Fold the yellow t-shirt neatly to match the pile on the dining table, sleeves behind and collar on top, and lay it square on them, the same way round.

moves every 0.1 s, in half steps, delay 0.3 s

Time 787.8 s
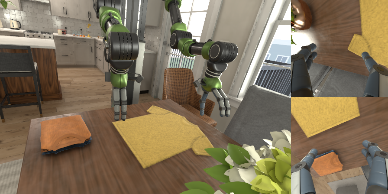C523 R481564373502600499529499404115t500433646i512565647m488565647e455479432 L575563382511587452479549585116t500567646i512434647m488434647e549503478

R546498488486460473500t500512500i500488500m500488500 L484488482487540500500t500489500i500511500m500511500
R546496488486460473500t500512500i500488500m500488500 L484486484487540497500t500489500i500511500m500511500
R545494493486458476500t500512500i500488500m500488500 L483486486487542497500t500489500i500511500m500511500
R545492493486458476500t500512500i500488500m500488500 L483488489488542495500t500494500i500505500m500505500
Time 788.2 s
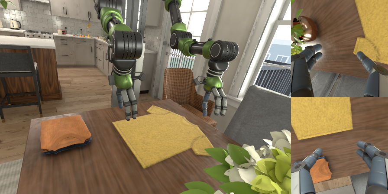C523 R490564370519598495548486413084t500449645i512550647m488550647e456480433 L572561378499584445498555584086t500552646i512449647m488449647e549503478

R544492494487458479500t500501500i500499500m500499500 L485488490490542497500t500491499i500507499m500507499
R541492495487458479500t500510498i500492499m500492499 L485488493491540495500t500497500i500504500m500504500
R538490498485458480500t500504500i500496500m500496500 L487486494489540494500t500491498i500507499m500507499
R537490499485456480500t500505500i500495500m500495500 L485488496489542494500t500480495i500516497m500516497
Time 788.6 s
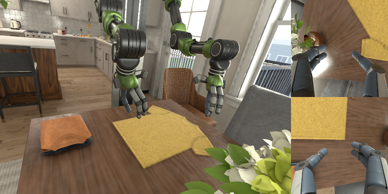C523 R498563368534594494564472429056t500463646i512536647m488536647e457483435 L569559376487580441519560577064t500541646i512460647m488460647e549504479

R534490502485456480500t500508499i500494499m500494499 L486488499489542494500t500495500i500504500m500504500
R533488504486456483500t500519495i500485497m500485497 L487490500491542492500t500507502i500496501m500496501
R532488505484456484500t500505500i500496500m500496500 L489490501491540492500
R529488506484454484500t500493502i500504501m500504501 L490490502492540491500t500507501
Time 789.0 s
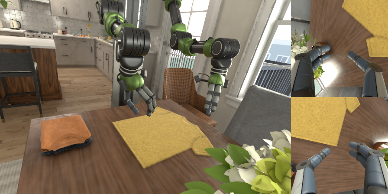C523 R505561367546589497576459449046t500468645i512532646m488532646e458484437 L567556374475577441539564567037t500526643i512471645m488471645e549504479

R526490506486454486500 L492490504492540491500
R523490506485454487500i500505501m500505501 L492492506493542489500
R522488508483454489500 L494492508492542488500
R521490509482454490500 L494494508492542488500
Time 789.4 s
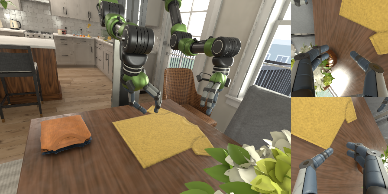C523 R510559367554584502581449471033t500476644i512526646m488526646e458486439 L565555374466576444554564554054t500536646i512465647m488465647e550504479

R518490510484454492500 L495494509493540486500
R517492511484452492500 L498494509493540486500
R514492511482452493500 L501494511494540485500
R512492510482452493500 L503496513496540486500
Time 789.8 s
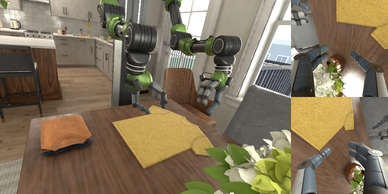C523 R515557369558581511581441502044t500469645i512530647m488530647e459488440 L563553376457576451571562534055t500536646i512465647m488465647e550505480

R509492508483454496500 L503496513497540485500
R506492508481454498500 L504496514496540483500
R505494507481454498500 L505496512496540483500
R504494508480454499500 L507498514496540483500
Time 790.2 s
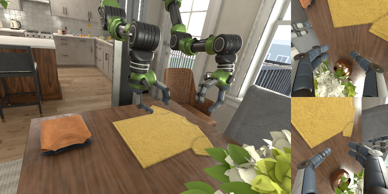C523 R517556370557580519574440530044t500469646i512530647m488530647e460490442 L564552377453578460581556514055t500536646i512465647m488465647e550505480

R502496507482454500500 L510498513497538482500
R502496504480454502500 L513500513498538480500
R499496502479454503500 L515500513497538479500
R497496500479454503500 L517498514497538479500
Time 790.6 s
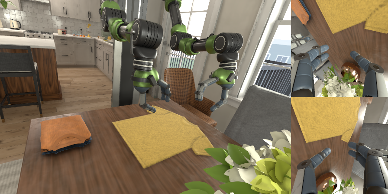C523 R518554371552582525562444555044t500469646i512530647m488530647e460492443 L565552379452582469587548493055t500536646i512465647m488465647e550505481

R496496499478454505500 L517498514497538479500
R494496498479454506500 L520498514499538479500
R493496496478454508500 L521498512499538479500
R492494494478456508500 L524496512501538477500
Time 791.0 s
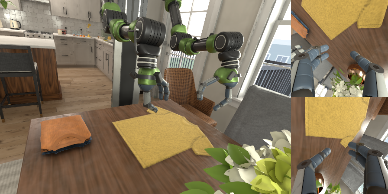C523 R518554371543586528545453576044t500469646i512530647m488530647e460493445 L568552382456587478588537472055t500537646i512465647m488465647e550506481

R492494494477456509500 L525496510499536476500
R492492491477456509500 L528496510499536476500
R492492488475456511500 L528496510500536474500
R490492487475458511500 L531494510500536474500
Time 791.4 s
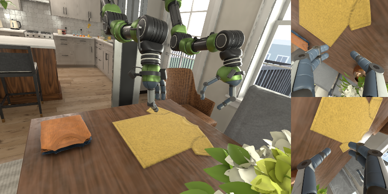C523 R517553370531591527525465590044t500469646i512530647m488530647e461495447 L572551384464592487584526453055t500537646i512465647m488465647e550506482

R490492484474458512500 L532494508502534473500
R490490481474460515500 L533494507502534473500
R491488480473460517500 L535492505502534473500
R491486480473460517500 L535490505502534473500
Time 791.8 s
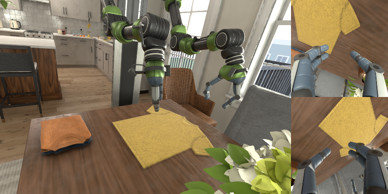C523 R515552368519596520502479598044t500469646i512530647m488530647e461496449 L577550385476597494575515436055t500537646i512465647m488465647e550506482

R492486481474464515500 L535490505503532474500
R491486482479468513500 L530490504502526476500
R494488485484478510500 L522492502501518483500
L512496502500510490500
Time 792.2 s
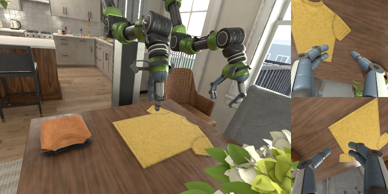C523 R514550364506599508480493598044t500469646i512530647m488530647e461498451 L584549386491600498562505422055t500537646i512465647m488465647e551507482

hold
hold
hold
hold
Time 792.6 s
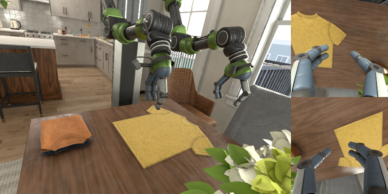C523 R513548361500600500469500595044t500469646i512530647m488530647e461499452 L588548386500600500554500416055t500537646i512465647m488465647e551507483

hold
R496502505 L496500505
hold
R496502505
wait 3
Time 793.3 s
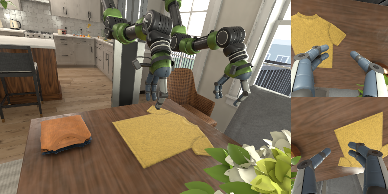C523 R513548361500600500468500595044t500469646i512530647m488530647e461499452 L588548386500600500554500416055t500537646i512465647m488465647e551507483

L497502503
R499508502e502500494 L497508503e502502494
R499518502e502512494 L497518503e502512494
R499532502e502526494 L497532500e504526493
R499546502e502538494 L497546500e504538493
R499558502e502546494 L497558500e502546494
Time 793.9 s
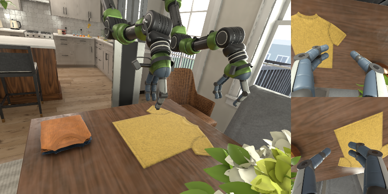C523 R513549362500600500469500595044t500469646i512530647m488530647e461500452 L588548387500600500554500416055t500537646i512465647m488465647e550507483

R499566502e501548496 L499566502e501550496
R499562502e501548496 L499562502e502550494
R497558503e502548494 L499558502e502548494
R497554503e502548494 L499554502e502548494
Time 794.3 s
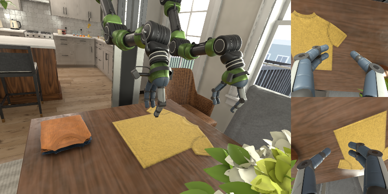C523 R513556362500600500468500595044t500469646i512530647m488530647e461506452 L587556387500600500554500416055t500537646i512465647m488465647e550514483

R497554503e502548494 L499554502e502548494
R497556500e502548494 L499556502e502548494
R497552500e502548494 L499552502e502548494
R497552500e502548494 L499552502e502548494
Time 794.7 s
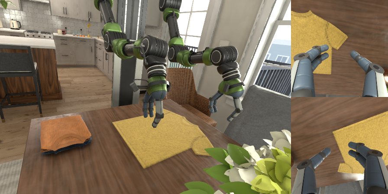C523 R513566362500600500469500595044t500469646i512530647m488530647e461515452 L587566387500600500554500416055t500537646i512465647m488465647e550523483

R499552502e502548494 L499552502e502548494
R499554502e502548494 L499554502e502548494
R499554502e502548494 L499554502e502548494
R499554502e502548494 L499554502e502548494
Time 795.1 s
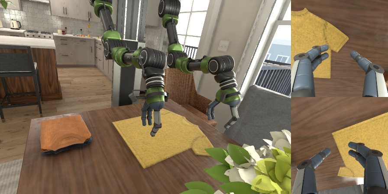C523 R513575362500600500469500595044t500469646i512530647m488530647e461524452 L588575386500600500554500416055t500537646i512465647m488465647e550532483

R499554502e502548494 L499552502e502548494
R499554502e502548494 L499554502e502548494
R499554502e502548494 L499554502e502550494
R499550502e502548494 L499550502e502550494
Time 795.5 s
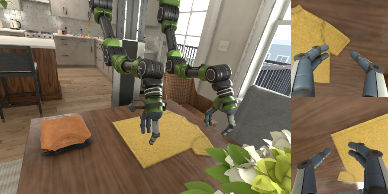C523 R513584362500600500469500595044t500469646i512530647m488530647e461533452 L588584387500600500554500416055t500537646i512465647m488465647e550541483

R499540502e502546494 L499540502e504546493
R499526502e502530494 L499526502e502530494
hold
hold
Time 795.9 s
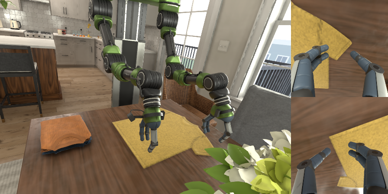C523 R513593362500600500469500595044t500469646i512530647m488530647e461542452 L588593387500600500554500416055t500537646i512465647m488465647e550550483

hold
R499504502 L499504502
R499508502 L499506502
R499512502 L499512502
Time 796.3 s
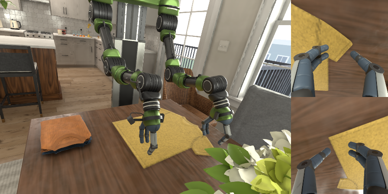C523 R513595362500600500469500595044t500469646i512530647m488530647e461547452 L588595387500600500554500416055t500537646i512465647m488465647e551554483

R499516502 L499516502
R499522502500498500500 L499522502
R499526502 L499526502
R500530500 L497530500
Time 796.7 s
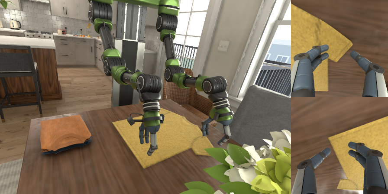C523 R513596362500600500468500595044t500469646i512530647m488530647e461547452 L588596387500600500554500416055t500537646i512465647m488465647e551554483

R500532500 L497530500
R500532500 L497530500
R499532502 L500530500
R499530502 L500530500
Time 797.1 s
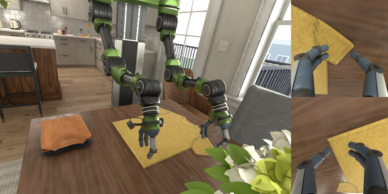C523 R513601362500600500468500595044t500469646i512530647m488530647e461547452 L588601387500600500554500416055t500537646i512465647m488465647e550555483

R499530502 L500530500
R498526499 L499526502
R498522499 L499524502
R498516499 L499516502
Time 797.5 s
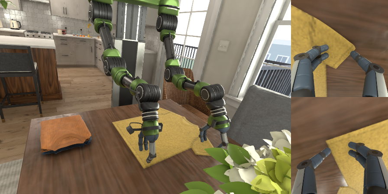C523 R513606362500600500468500595044t500469646i512530647m488530647e461547452 L588606386500600500554500416055t500537646i512465647m488465647e550555483

R499512502 L499512502
hold
hold
hold
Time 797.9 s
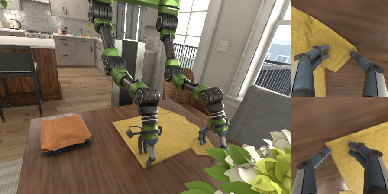C523 R513609361500600500468500595044t500469646i512530647m488530647e461546451 L588609386500600500554500416055t500537646i512465647m488465647e550555484

hold
L500502500
R500502500
R500504500 L500504500
R500506500 L499504502
R499506502 L499506502
hold
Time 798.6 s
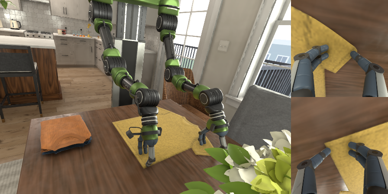C523 R513610361500600500468500595044t500469646i512530647m488530647e461546451 L588610386500600500554500416055t500537646i512465647m488465647e550555483

hold
hold
R499506502502500501500 L499506502502502501500
R499508502t500501500 L499506502503502503500
R499508502502500501500t500505499i500496499m500496499 L497506503t500493499i500505500m500505500
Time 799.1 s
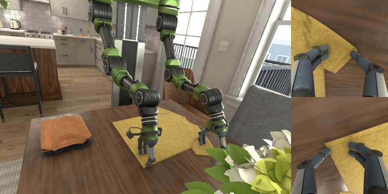C523 R513610361500600500468500595044t500469646i512530647m488530647e462546451 L588610386500600500554500416055t500536646i512464647m488464647e550555483

R499508504t500511497i500492498m500492498 L496508505t500486497i500511498m500511498
R498506506t500518495i500486497m500486497 L495506506t500476493i500519496m500519496
R496506507t500523491i500481495m500481495 L494506508t500472490i500523494m500523494
R496504507t500517494 L495504509t500482494i500517496m500517496
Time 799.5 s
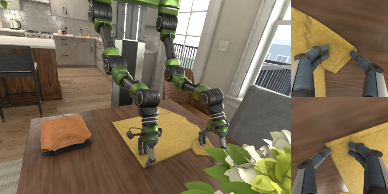C523 R513610361499600501468499595040t500471645i512529646m488529646e462545450 L588610386499600501553501415050t500533645i512466647m488466647e551554483

R496502507t500507499i500492499m500492499 L496502507t500493499i500508499m500508499
R496500507t500498504i500499502m500499502 L496500507t500504504i500499502m500499502
Rt500496504i500501502m500501502 L495498506t500512507i500492504m500492504
R496502507t500494503i500503502m500503502 L495500506t500517507i500488504m500488504
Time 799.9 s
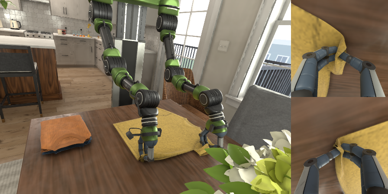C523 R513611362499600501468498595001t500493638i512511642m488512642e462546451 L587611387499600501553502415001t500506637i512489641m488489641e550555484

R496502507t500492503i500505502m500505502 L495500506t500512504i500491503m500491503
R496502507t500491504i500507503m500507503 L494502508t500508502i500493502m500493502
R498502506t500495503i500505503m500505503 L494504508i500497501m500497501
R498504506t500497502i500504502m500504502 L494506508t500495499i500504499m500504499
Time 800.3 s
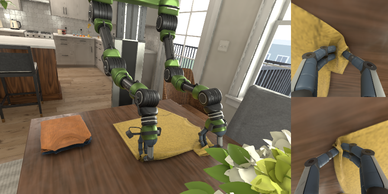C523 R512611363499600501468499595005t500489642i512512644m488512644e461547452 L587611388499600501553501415016t500516643i512483645m488483645e550556485

R496506507i500502501 L496506507t500485496i500512497m500512497
R496506507t500505498i500496499m500496499 L495506509t500475489i500519493m500520493
R496506507t500512495i500491497m500492497 Lt500473485i500523490m500523490
R496506507t500519492i500486495m500486495 L495502506t500481490i500517493m500517493
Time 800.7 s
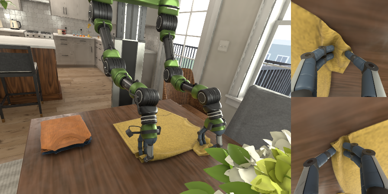C523 R512610364499600501468499595017t500482645i512516646m488516646e461548453 L586610389499600501553501415026t500522645i512479646m488479646e549557486

R496504507t500521489i500483493m500483493 L495500506t500486493
R496502507t500518490i500485493m500484493 L494500508t500485492i500515494m500514494
R496502507t500519489i500484493m500483493 L495500506t500483491i500516493m500515493
Rt500521488i500483492m500483492 L495500506i500517493m500516493
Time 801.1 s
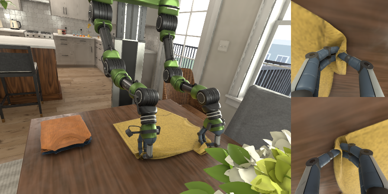C523 R512611365499600501468499595000t500493641i512509644m488509644e460549454 L585611390499600501553502415000t500504639i512492642m488492642e549557487

R496502505 L495500506
Lt500482490i500518492m500517492
R497502503t500519489m500484493
Ri500484493m500485493 Lt500482490i500517492m500516492
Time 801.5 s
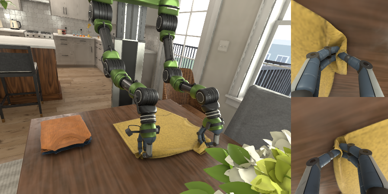C523 R511611366499600501468499595000t500494641i512507644m488507643e460550455 L585611391499600501553502415000t500504640i512492643m488493643e549558488

Rt500520488i500483492m500484492 Lm500517492
Rt500522487i500482491m500482491 L499502502t500481489i500518491
Lt500480488i500519491m500518491
hold
hold
hold
Li500519490
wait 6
L499500502
R499500502498500499500 L499498502498500499500
R499500502497500497500 L499492502497500497500
R499498502495500496500i500481491 L497486503495500496500
R497496503492500494500 L496478505491500495500
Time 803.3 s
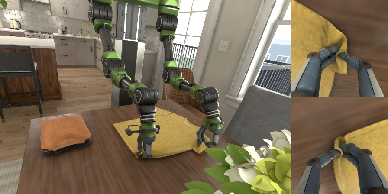C523 R511611366499600501468499595000t500494641i512507644m488507644e460550455 L584611392499600501553502415000t500505640i512492644m488493644e548559488

R496494505489500494500 L495472506489500494500
R496490505488500493500 L493466512488500493500
R496488505486500491500m500482491 L490460515486500491500
R495488506485500490500 L488458521485500490500
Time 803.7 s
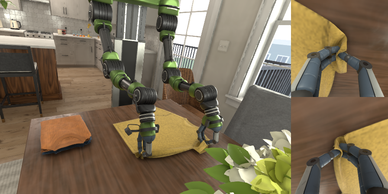C523 R511610366502600498468502595000t500494641i512507644m488507644e459552457 L584608392501600498553498415000t500505640i512492644m488493644e548560490

R494490508483500489500 L485460524485500490500
R492490509483500489500 L481462529485500490500
R492490509483500489500 L480464530485500490500
R492490509485500490500 L479466535483500489500
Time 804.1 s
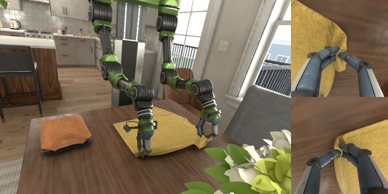C523 R511608367507599490468511594000t500494641i512507644m488507644e456556462 L583601394506599490553488416000t500505640i512492644m488493644e545563496

R492490509485500490500 L477470538483500489500
R491490511485500490500 L474474541483500489500
R490492512483500489500 L473478542485500490500
R490492512483500489500 L472484544485500490500m500518491
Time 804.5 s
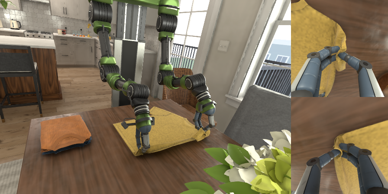C523 R510606368513597481469522592000t500494641i512507644m488507644e452561468 L580595399512597481552477418000t500504640i512492644m488493644e542568504

R490492512483500489500 L472488544485500490500
R490494512485500490500 L473494545483500489500
R490496512484500492500 L473498545485500490500
R490498512482500490500 L472504547485500490500
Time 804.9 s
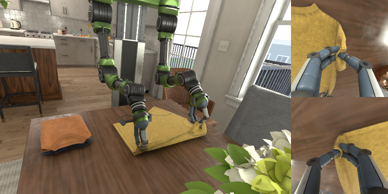C523 R509605369518595473470531590000t500494641i512507644m488507644e448565474 L576591405517595473551468420000t500504640i512492644m488493644e538572515

R493500512483500489500 L472508544485500490500
R493502512483500489500 L473514542483500489500
R491502511485500490500 L474518541483500489500
R491504511485500490500 L477524538482500490500
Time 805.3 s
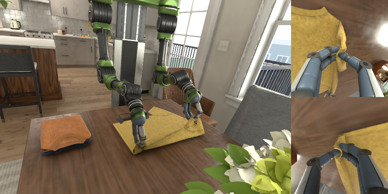C523 R507603371524590463473543586000t500494641i512507644m488507644e444568480 L571591413523590463548457424000t500505640i512492644m488493644e534574527

R492504509483500489500 L478528536484500492500
R492508509483500489500 L480532533485500490500
R494508508483500489500 L483536530485500490500
R495510506485500490500 L485540524483500489500
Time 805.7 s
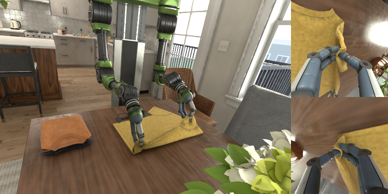C523 R506603373528585456475551583000t500494641i512507644m488506644e440571485 L567593419528585456545448428000t500505640i512492644m488493644e532575540

R496510507485500490500 L486542520485500490500
R498512506486500491500 L490540515485500490500
R498510506486500491500 L491536511486500491500
R499510504489500494500 L495530509489500494500
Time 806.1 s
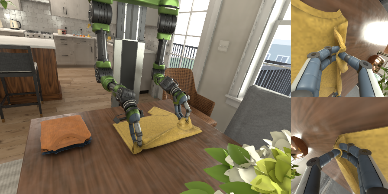C523 R505604373534579449479560577000t500494641i512507644m488506644e437572490 L565598424533579448542439433000t500505640i512492644m488493644e531574550

R499508504491500495500 L496524505491500495500
R502506501493500496500 L497518503
L497514503497500497500
hold
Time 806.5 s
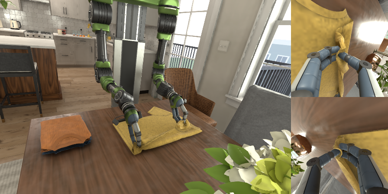C523 R505606374537573443482566573000t500494641i512507644m488506644e436573492 L564604425537573442539432438000t500505640i512492644m488493644e531574555

L499506502498500499500
R500504503
hold
hold
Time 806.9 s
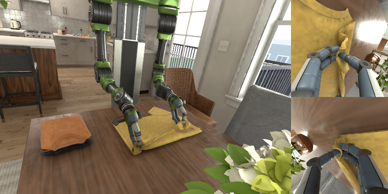C523 R505606374538571441483569571000t500494641i512507644m488506644e435573493 L563606426538571441538430440000t500505640i512492644m488493644e531574555

hold
hold
R502504501
R504506501
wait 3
R503502500 L500500500
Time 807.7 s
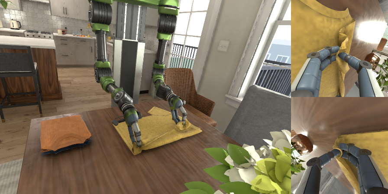C523 R505606374538571441483569571000t500494641i512507644m488506644e435573493 L563606426538571440538429440000t500505640i512492644m488493644e531574555

R503500497t500516491i500487493m500488494 L501498498t500486493i500514494m500512494
R503500497t500501499i500500499m500500499 L503496497t500501500i500501499m500500499
R502498494t500490503i500508502m500509502 L503496497t500512504i500492502m500491502
Rt500483505i500514503m500515503 L501496496t500519505i500486502m500485502
R504496495i500511503m500512503 L501496496t500515505i500489502m500489503
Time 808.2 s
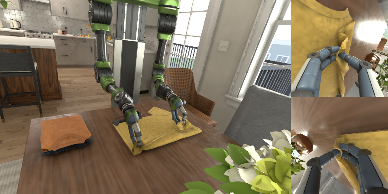C523 R505606374538571441482569571000t500494641i512507644m488507644e436573493 L563606425538571440538429440000t500505640i512492644m488493644e531574555

R503498497t500488502i500511501m500511501 L501496496t500512502i500489501m500489501
R504496495t500497500i500504500m500504500 L503496497t500504500i500495500m500495500
R503498497t500495500i500506500m500506500 L503496497t500505500i500494500m500494500
R503498497t500497500m500503500 L503496497
